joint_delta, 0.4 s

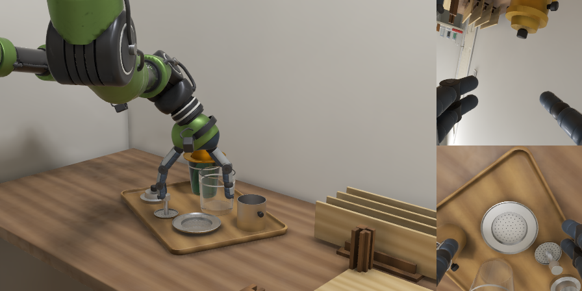R joints -31 9 70 -41 -78 -89, 493 -55 89, -1 0 -100, -61 79 0, 114, tips 0 -66 146, 12 65 147, -12 65 147. L joints 12 7 71 -96 36 -2, 634 135 245, 40 -90 -17, 89 43 -16, 68, tips 0 43 146, 12 -42 147, -12 -42 147. Torso joints 812. Base. Camera -383 -857 532, 73 62 -28, 65 -76 1

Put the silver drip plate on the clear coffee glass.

R507491484502639375501t500500499i500500500m500500500 L500500500500500500501t500500500i500499500m500499500 B500500500
